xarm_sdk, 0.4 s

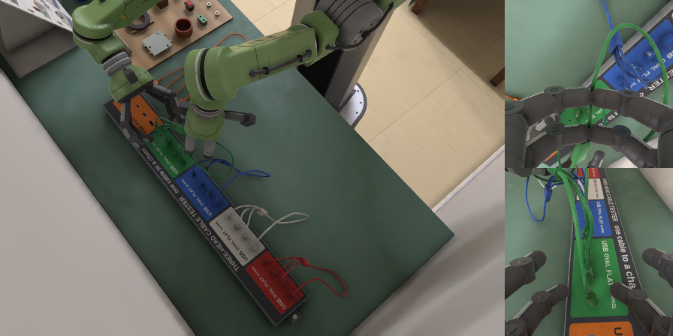R 599 -73 69, 22 86 -46, 97 -25 -1, 88, tips 19 -46 146, 18 57 147, -18 28 147, -18 -28 146. L 577 30 128, 5 -10 -99, 87 48 0, 0, tips 18 8 131, 18 -5 131, -18 -6 131, -18 7 131. Base. Camera 856 308 980, -32 -17 -93, -61 79 6
right.set_servo_cartesian([598.6, -73.2, 68.8, -179.3, -62.5, 75.0])
right.set_gripper_position(590)
right.move_thumb(18.7, -46.3, 146.4)
right.move_index(18.4, 57.3, 146.7)
right.move_middle(-18.4, 28.2, 146.9)
right.move_ring(-18.4, -28.0, 146.4)
left.set_servo_cartesian([577.3, 29.8, 128.1, -179.7, 6.5, 119.0])
left.set_gripper_position(0)
left.move_thumb(18.0, 8.2, 131.3)
left.move_index(18.4, -5.1, 131.5)
left.move_middle(-18.4, -6.3, 131.3)
left.move_ring(-18.4, 6.8, 131.2)
base.move(0.0, 0.0, 0.0)

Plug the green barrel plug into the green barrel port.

right.set_servo_cartesian([596.6, -81.3, 73.7, -190.0, -66.0, 85.4])
right.set_gripper_position(591)
right.move_thumb(18.7, -46.4, 146.4)
right.move_index(18.4, 56.9, 146.9)
right.move_middle(-18.4, 28.2, 147.0)
right.move_ring(-18.4, -28.4, 146.5)
left.set_servo_cartesian([577.3, 30.0, 127.9, -179.7, 6.4, 119.0])
left.move_thumb(18.1, -6.5, 120.5)
left.move_index(18.4, 16.7, 114.6)
left.move_middle(-18.4, 15.7, 114.7)
left.move_ring(-18.4, -13.9, 115.6)
base.move(0.0, 0.1, 0.0)
